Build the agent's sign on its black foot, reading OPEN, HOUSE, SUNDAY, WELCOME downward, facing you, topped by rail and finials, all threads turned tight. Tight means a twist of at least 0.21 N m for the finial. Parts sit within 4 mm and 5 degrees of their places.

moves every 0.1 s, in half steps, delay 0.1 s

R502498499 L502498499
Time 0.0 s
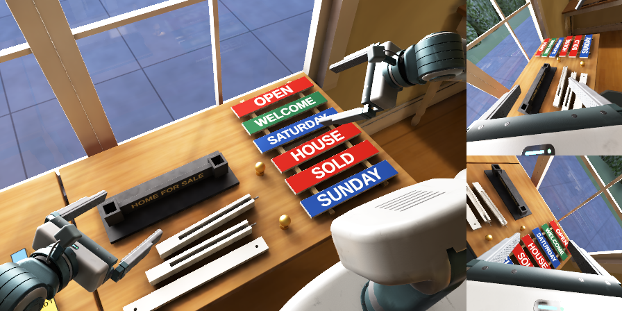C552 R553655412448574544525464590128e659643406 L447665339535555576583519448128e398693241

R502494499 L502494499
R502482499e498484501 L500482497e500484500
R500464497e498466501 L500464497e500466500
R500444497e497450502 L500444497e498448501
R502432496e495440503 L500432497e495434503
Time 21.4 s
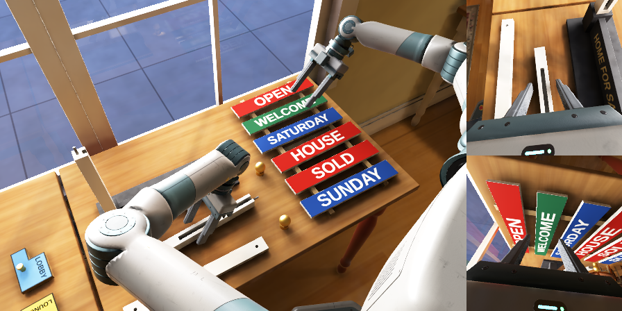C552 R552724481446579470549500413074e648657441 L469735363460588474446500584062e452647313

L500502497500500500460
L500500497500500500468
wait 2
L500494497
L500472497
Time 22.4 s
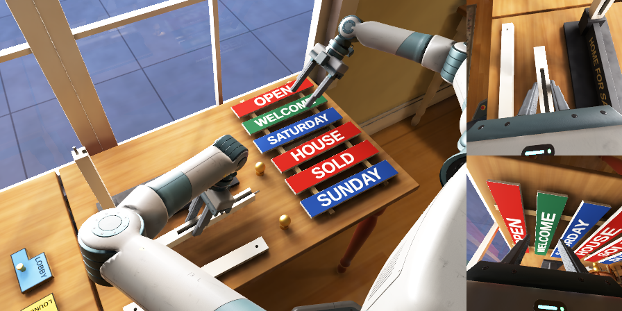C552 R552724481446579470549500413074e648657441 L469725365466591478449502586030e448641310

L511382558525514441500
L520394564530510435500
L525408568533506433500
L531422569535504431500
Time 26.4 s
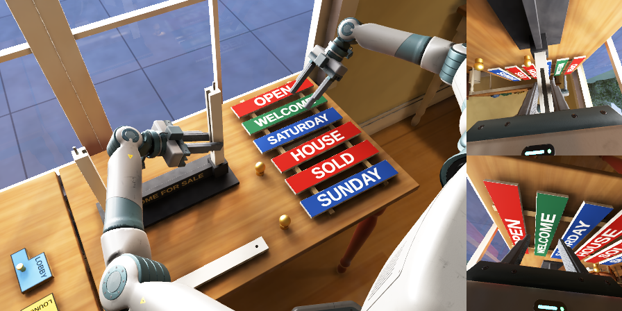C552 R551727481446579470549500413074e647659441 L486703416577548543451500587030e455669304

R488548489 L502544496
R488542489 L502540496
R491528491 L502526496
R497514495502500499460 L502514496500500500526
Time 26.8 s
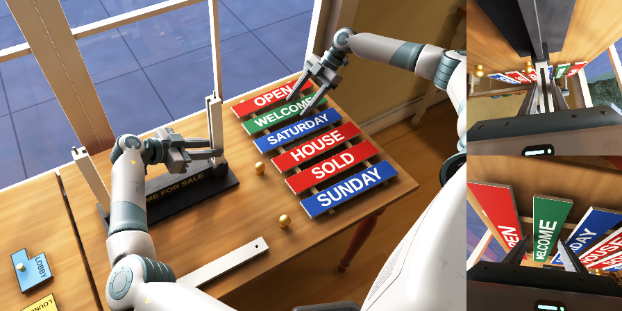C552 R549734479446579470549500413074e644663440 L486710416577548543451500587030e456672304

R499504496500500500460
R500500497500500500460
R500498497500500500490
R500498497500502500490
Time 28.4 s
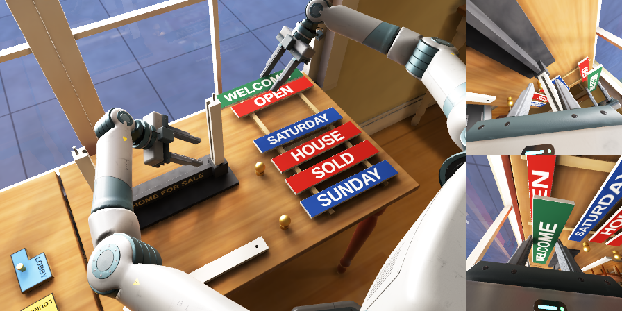C552 R519704483447581475546503411057e622656447 L470706410558577525503467594056e451654309

R364386488513504501500e384462513 L447422466537594560500
R367384481514504502500e389456509 L450408467538600554500
R371384469518504505500e400454507 L453398467541606547500
R374384459519504506500e406454502 L455390468540610543500
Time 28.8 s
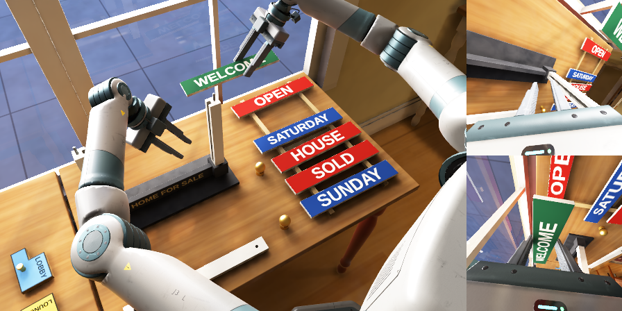C552 R497687481446582482544509411057e605650449 L462693405543589516560459569034e448641310

R380384445523502508500 L459382470541614537500
R387386430525500512500 L462374470540616533500
R396390411529498514500 L462366470541618530500
R406396397531498517500 L465360471541620527500
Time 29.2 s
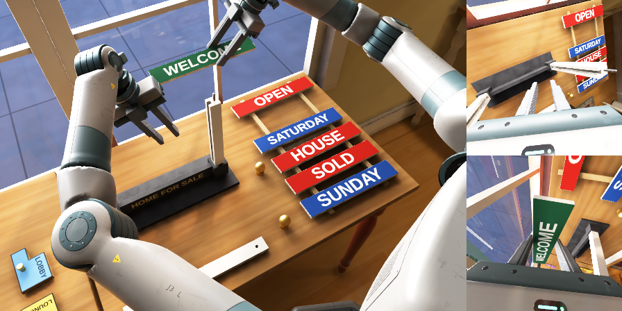C552 R479670471442581494543523413057e594644449 L455674401533593512593466510034e447628309

R418404379537496521500 L466354473542622525500
R429416367542494525500 L469350473542620522500
R442428355548492527500 L472348473541616520500e510406500
R452438348553492531500 L476354476539606517500e513406498
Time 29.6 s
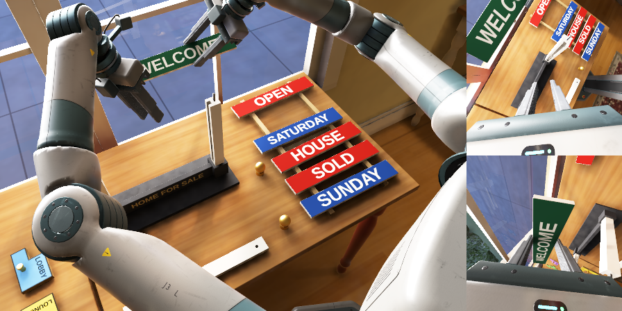C552 R467656452433574510540547421057e589642449 L450651397529595514581483444034e446614308

R462450341559490535500 L481378479534588513500
R468462339564490538500 L487406485526566509500
R476470344566490542500 L493444490516540506500
R479476351569490542500
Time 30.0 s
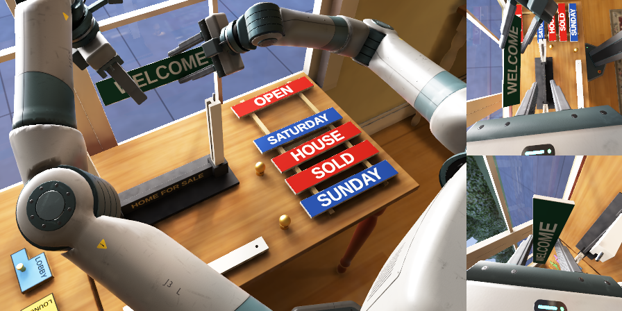C552 R461650428420553529531577445057e583647446 L447634395530594516552498415034e448604307

R486478361569490542500 L499490496503508500500
R490482370569492542500
R493484383566492542500
R494486397559494539500e460568460
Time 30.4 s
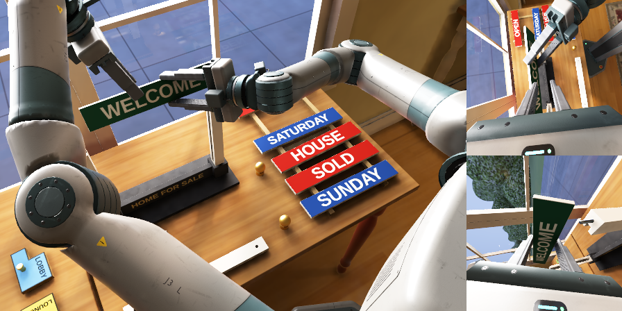C552 R458648407410521539513597479057e574658440 L447633394530594516549499413034e448603308

R490490436543496531500
R486494476528498519500
R486498500 L503498498
R492498506508498504500
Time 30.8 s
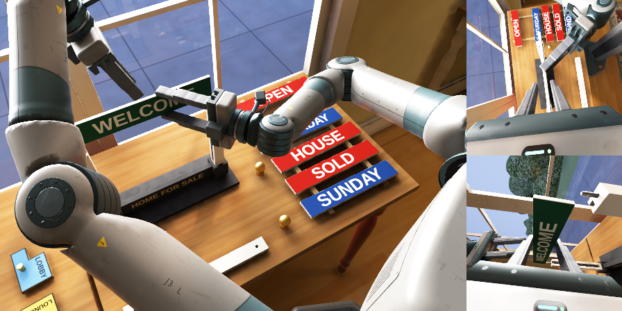C552 R456647400408501539501600498057e572664437 L447633394530594516549499413034e448603308

hold
hold
hold
hold
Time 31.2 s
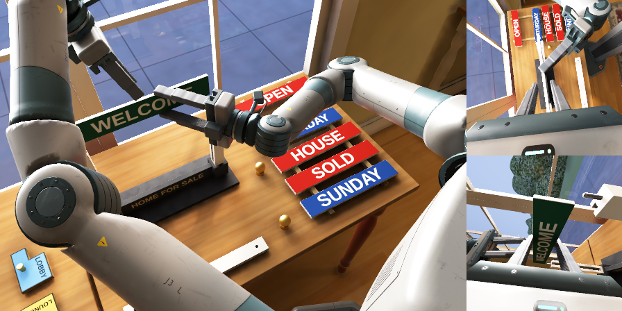C552 R456647401408500539500600500057e572664437 L447633394530594516549499413034e448603308

R502514499 L500522497
R503530500500502500500 L502548499
R503544500 L503576498
R502544499 L503588498
R500542497 L503592498
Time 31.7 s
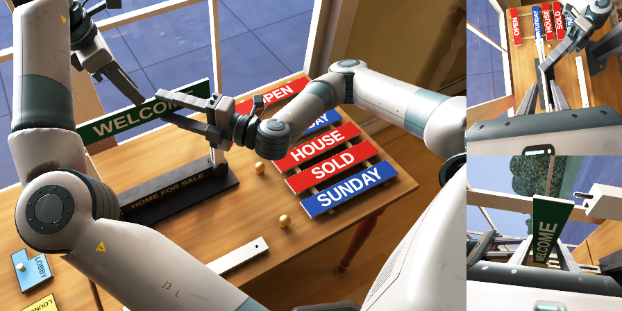C552 R456652401408500539500600500057e574668436 L447641395530594516549499413034e446609306

R502536496 L502590496
R503524498 L503582498
L503572498
R502504499 L503550498
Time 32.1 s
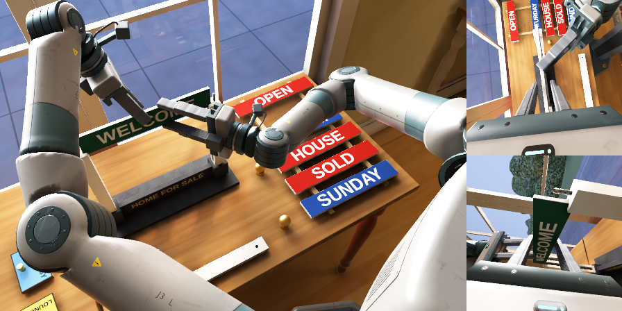C552 R456658401408500540500600500057e575671435 L447655395530594516549499413034e443618304

L500526497501500502500
hold
hold
hold
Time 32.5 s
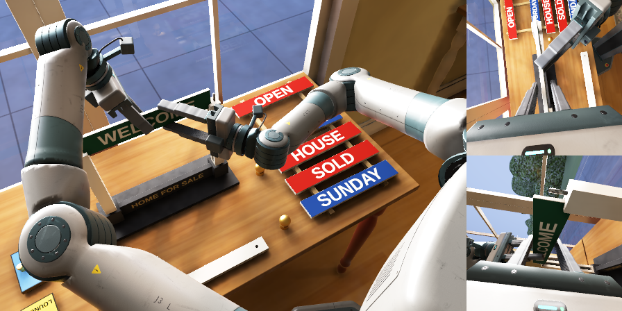C552 R456658401408500539500600500057e576671435 L447660395530594517549500413034e443620303

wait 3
R502496499 L503498498
hold
hold
L502498499500500500466
hold
hold
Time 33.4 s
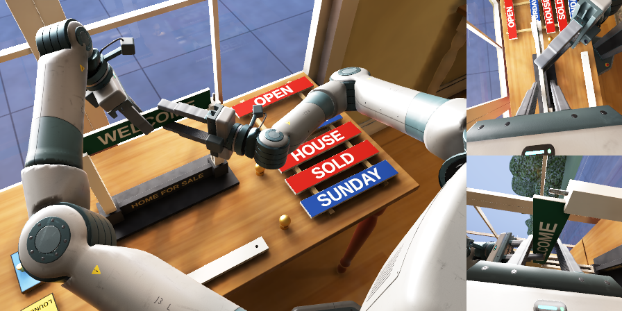C552 R456658401408500539500600500057e576671435 L447660395530594517549500413008e443620303

hold
L502498496
hold
R502498499500500500519
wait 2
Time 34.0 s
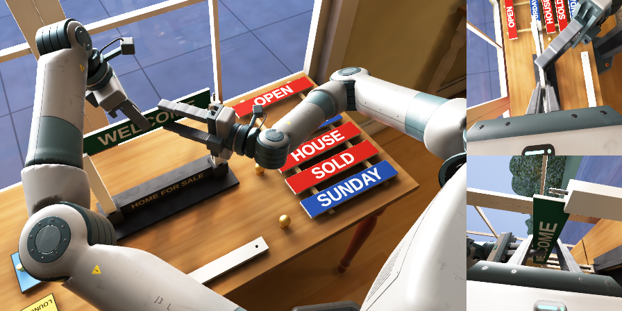C552 R456658401408500539500600500072e576671435 L447660395530594517549500413009e443620303

hold
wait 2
R512498486
R531500471e502504499
R551512457498494494500
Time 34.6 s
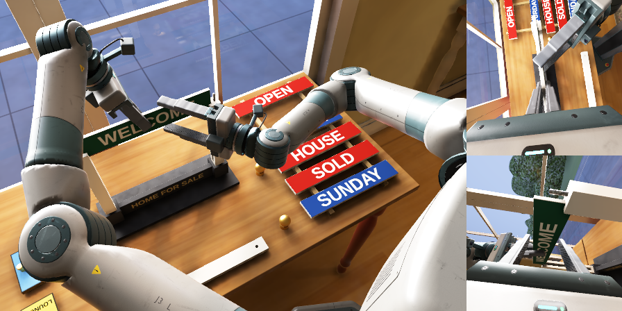C552 R457658401408500539500600500076e576672435 L447660395530594517549500413009e443620303

R565532454493486483500
R570560463488476472497 L503512498
R567584477481468459500 L502538499
R568602489477462453500 L502574499
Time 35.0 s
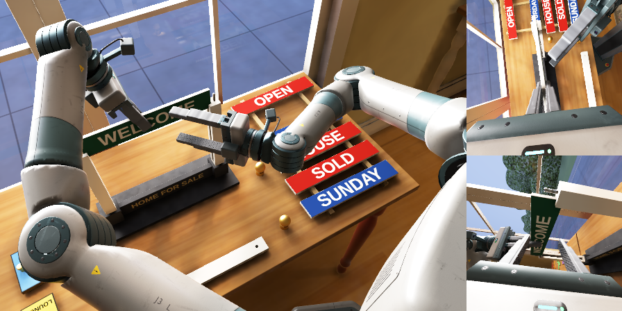C552 R466664394406511532510599496073e584670439 L447661394530594517549500413009e443621303

R573608493473460448500e616418558 L502606499
R589608498470460447500 L500630497
R609602506469464446500 L500640497
R630592519468472447500 L502644496
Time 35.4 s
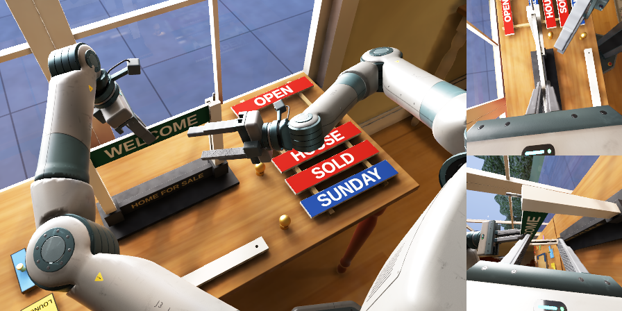C552 R478682394408539508538592488073e604657447 L447678395530594516549500413009e442632301

R644578531467480450500 L502644496
R651568538467490453500 L502640496
R655562540467496457500 L500632497
R658556538467502457500 L500612497
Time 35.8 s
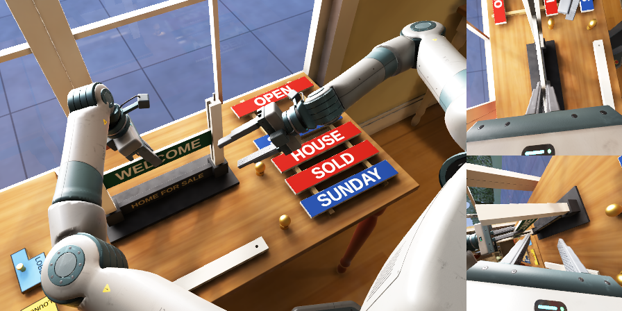C552 R500695399422562491563575479073e627643450 L447701395530594516549500413009e443644300

R661552534467506460500 L500586497
R664546529467510460500 L500556497
R665540523466514463500
R668536516465516464500 L500510497
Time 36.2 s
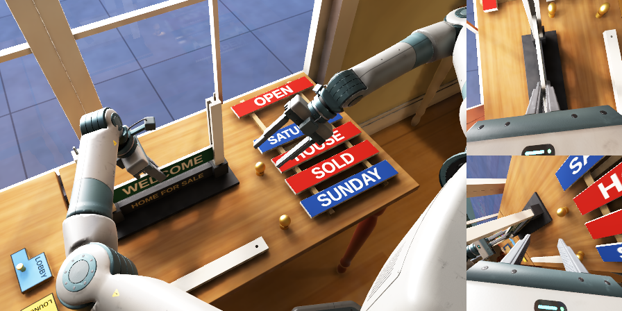C552 R529704405439576480577552462073e649635446 L447715395530594516549500413009e445650300

R667532512464518466500
R667532508460522472500
R664532504458528475500
R661536499457534481500
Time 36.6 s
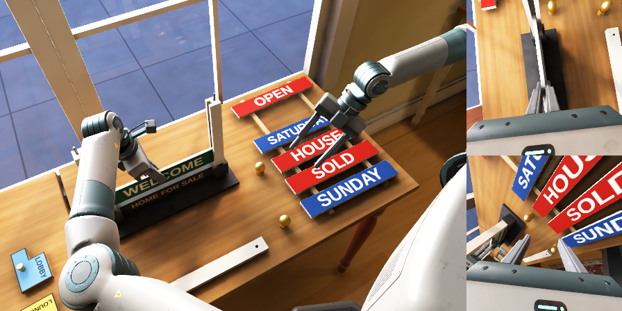C552 R555710407448580470578529445073e670629435 L447715395530594517549500413009e445651300

R657540495456538487500e618464407 Le503502505
R653546488460544492500
R645552484462550495500
R628550481469548497500
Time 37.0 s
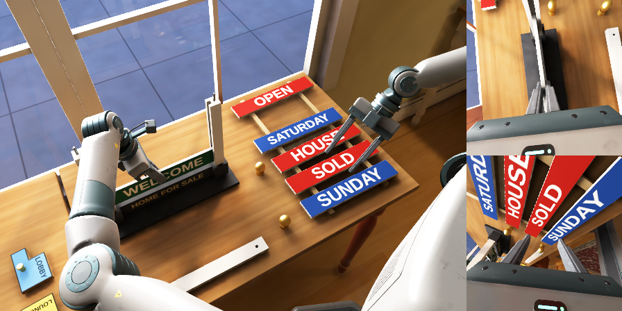C552 R576716407446576464567512426073e689623420 L447715395530594517549500413009e445651300

R603544484476542497500
R572532488484530499500
R540518491
R519508496496508498500
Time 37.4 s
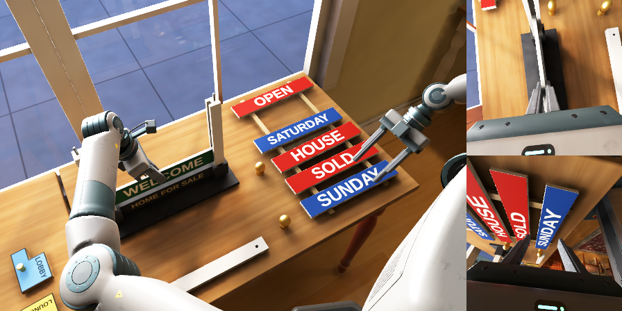C552 R592723405439572467549501413073e697620410 L447715395530594517549500413009e445651300

hold
hold
R500498497
hold
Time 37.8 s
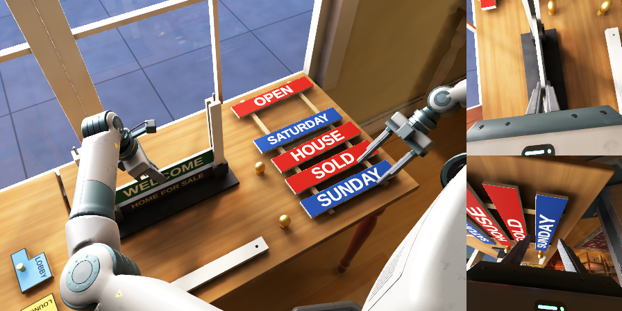C552 R594723405439572467547500412073e698620410 L447715395530594517549500413009e445651300

R497506495 L500500497500500500526
R493520493
R487534492
R483544490
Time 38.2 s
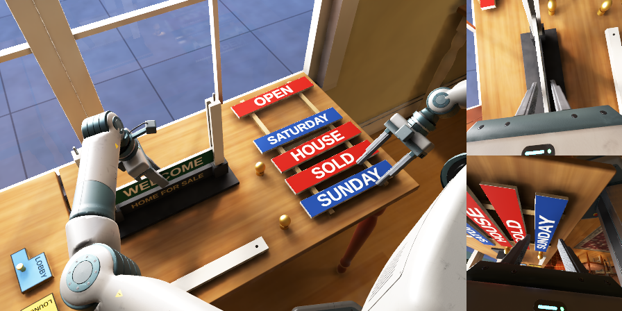C552 R593726404439572467547500412073e696621412 L447716395530594516549500413035e445651300

R483548490 L500482497
R485546489 L500458497
R489536491 L498430494505506507500
L493408490510516518500
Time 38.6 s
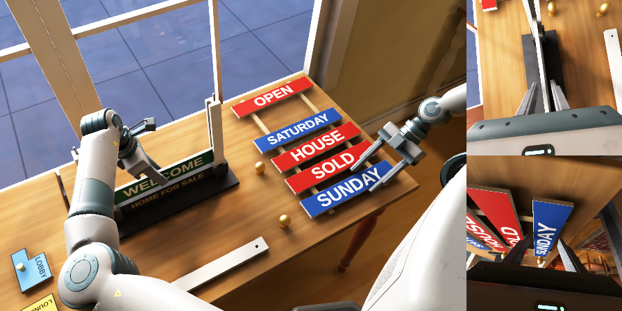C552 R590734403439572467547500412073e691624418 L447709395528594517548502412035e444648300

R497508495502500499460 L488402476517532532500
R499502496502500499460 L486404463524550544500
R500500497502500499460 L493406444531566547500
R500500497500500500490 L504398426534580542500
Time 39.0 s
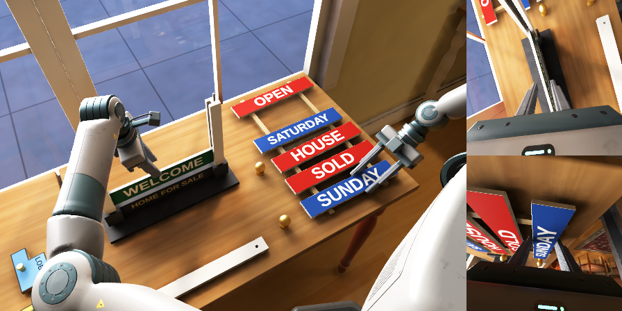C552 R590735402439572467547500412057e690625419 L445696390514596523525519405035e438640290

R499484498500498500490 L517388412533584526500
R496458498502498499490 L532376407526578506500
R478428501503492500500 L542366414516564484500
R447408508506480498500 L550352428505544462500
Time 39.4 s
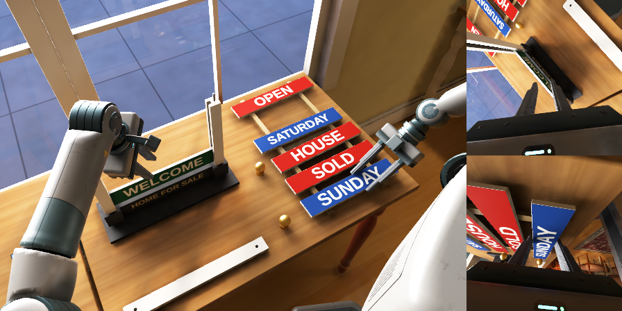C552 R589730402440572467548500412057e691623417 L449678377517593532483535408035e432634273

R413404512510468498500 L552344456492518447500
R381410515518462497500 L549340490477488436500
R360422510524462500500 L536346531465458436500
R347432505531466503500 L515358567458434447500
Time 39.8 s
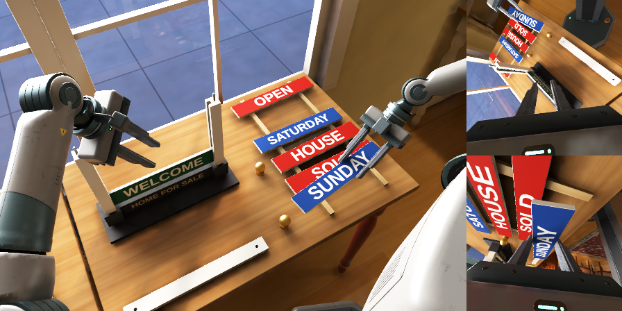C552 R573716405448576462564505423057e683625425 L456654374544586525493531405035e433625277

R341442497535472507500 L490380590454424466500
R334450490536478514500 L465402600456422487500
R329456483535482519500e352534585 L454426591462432502500
R327462477534486525500e342530574 L453448569470446509500
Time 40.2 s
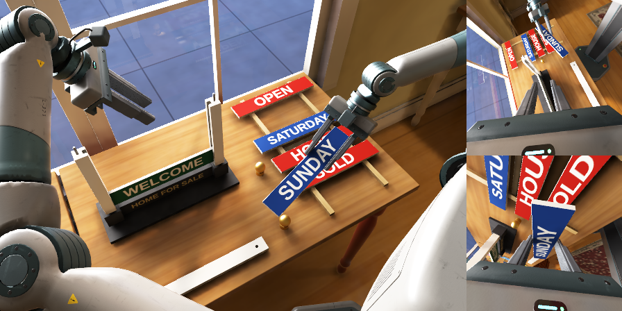C552 R547708404449580469573522436057e662632440 L452637389546586523535506406035e441610296

R327462473532490529500 L462466544479464512500
R327460465530492533500
R326456458529496534500
R330452453528498536500
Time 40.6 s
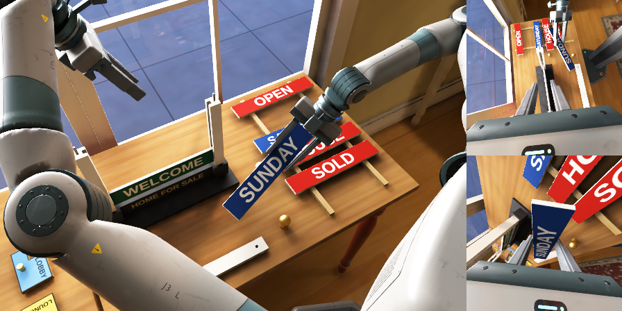C552 R516702399437575482571546447057e637637449 L447633395539590521549500413035e446602304

R331446447528500539500
R336440444529502541500 L500498497500500500500
R342430442531506544500
R350414444534510549500e337574477
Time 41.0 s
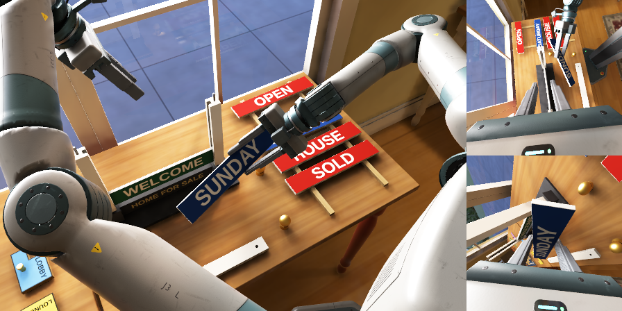C552 R493694392424564492560566454057e611647450 L447633395538590521549500413035e446602304

R362394457538514554500e349564469
R373372476545514557500
R388354500550516558500
R403342522555518557500
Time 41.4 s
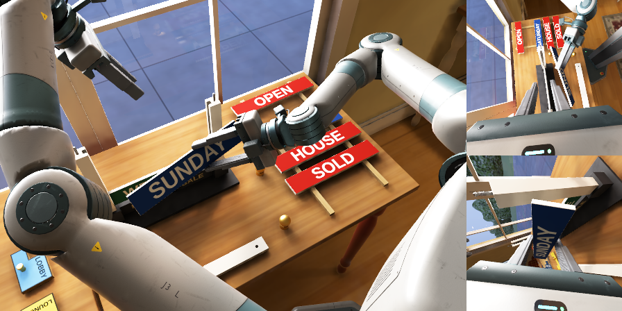C552 R472676388408539510534589469057e588655446 L447633395539590521549500413035e446602304

R419342537552520554500e423502478
R434350549552520549500e440488484
R448378551542516539500
R457418554528512527500
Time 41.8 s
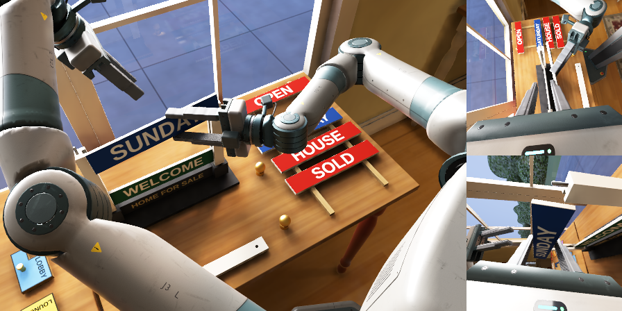C552 R459651395404506527505600495057e577654443 L447633395539590521549500413035e446602304

R469456546516506516500
R483480531
hold
hold
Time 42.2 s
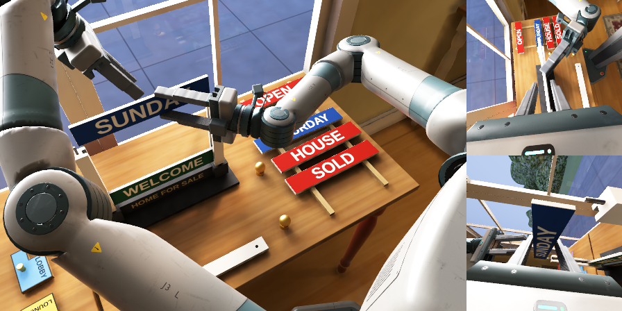C552 R456647401404500529500600500057e578653443 L447633395539590521549500413035e446602304

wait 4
R502498496
hold
hold
R502514496 L502524496
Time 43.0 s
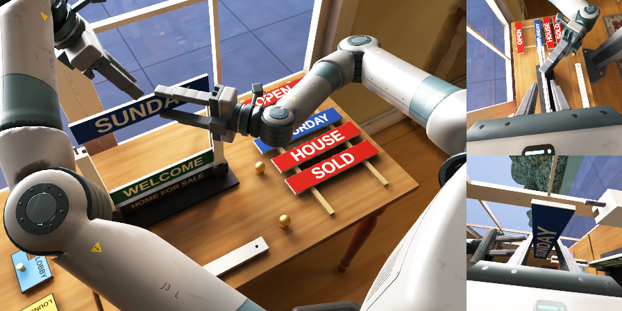C552 R456647401404500529500600500057e578653443 L447633395539590521549500413035e446602304

R502532496500502500500 L503550498
R500544497 L503576498
R500544497 L502586499
R500542497e505526494 L500592497
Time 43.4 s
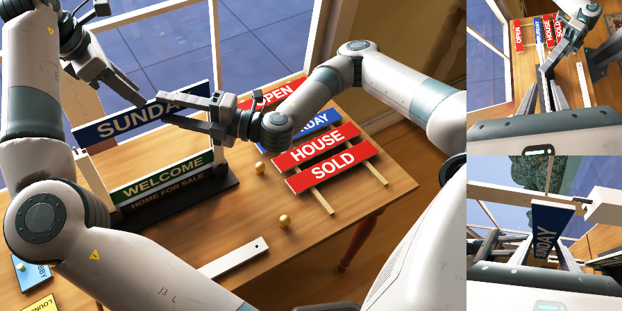C552 R456653401404500530500600500057e578657442 L447643395539590521549500413035e444608302

R502536496e505522494 L502590499
R503526498e505514497 L503584498
R503512498 L503574498
L502550496
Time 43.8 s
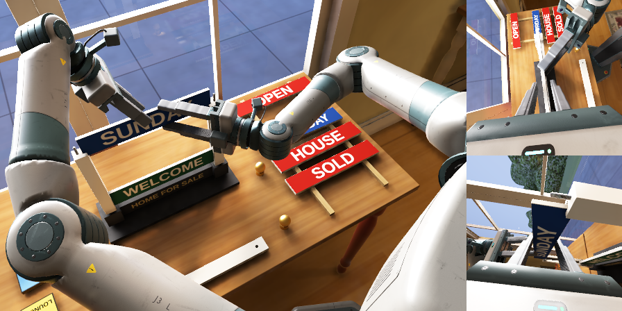C552 R456658400404500530500600500057e579660441 L447658395539590521549500413035e442617300

hold
hold
hold
hold
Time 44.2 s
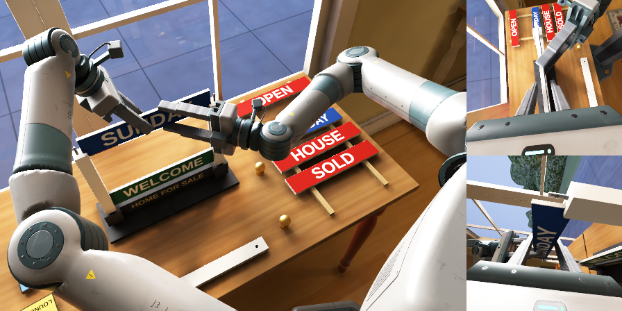C552 R456658400404500530500600500057e579660441 L447660395539590521549500413035e441619299

hold
hold
L502498499500500500466
hold
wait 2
